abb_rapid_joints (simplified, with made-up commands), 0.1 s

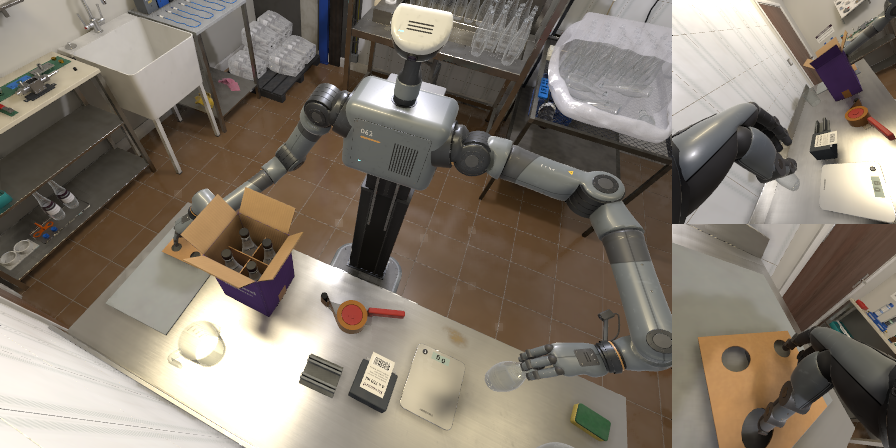R joints -6 25 20 72 5 -43 35, 405 -645 44, 1 0 -100, 61 -79 1, 71, tips 17 -13 122, 29 105 123, 6 44 75, -13 41 66. L joints 17 95 -24 71 157 -78 -90, 486 505 379, 17 -33 -93, -42 83 -37, 20, tips 17 -28 124, 25 -65 125, 6 -65 125, -14 -66 121. Torso joints 857. Base. Camera 841 112 1195, -53 -19 -83, -39 92 4
T_ROB_R: MoveAbsJ [-5.8,24.9,20.2,71.5,5.0,-43.5,35.5], v10, fine, tool0;
T_ROB_R: g_MoveTo 71.4;
T_ROB_R: Set_thumb [16.8,-13.3,121.7];
T_ROB_R: Set_index [29.0,105.5,123.2];
T_ROB_R: Set_middle [5.6,43.8,75.0];
T_ROB_R: Set_ring [-13.2,40.6,66.1];
T_ROB_L: MoveAbsJ [16.6,95.1,-24.2,70.7,157.3,-78.3,-89.7], v10, fine, tool0;
T_ROB_L: g_MoveTo 20.4;
T_ROB_L: Set_thumb [16.6,-28.3,123.9];
T_ROB_L: Set_index [25.2,-65.2,124.9];
T_ROB_L: Set_middle [5.6,-65.3,124.6];
T_ROB_L: Set_ring [-14.3,-65.7,120.6];
Set_torso [857.1];
Set_base [0.0,0.0,0.0];

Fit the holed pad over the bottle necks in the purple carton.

T_ROB_R: MoveAbsJ [-4.5,24.5,19.9,67.7,4.0,-40.5,35.9], v200, fine, tool0;
T_ROB_R: Set_thumb [16.9,-13.3,121.8];
T_ROB_R: Set_index [29.1,105.5,123.2];
T_ROB_R: Set_middle [5.6,43.3,74.7];
T_ROB_R: Set_ring [-13.3,40.6,66.2];
T_ROB_L: g_MoveTo 20.3;
T_ROB_L: Set_thumb [16.6,-28.4,123.9];
T_ROB_L: Set_index [25.2,-65.7,125.6];
T_ROB_L: Set_middle [5.6,-65.0,124.6];
T_ROB_L: Set_ring [-14.2,-65.8,120.6];
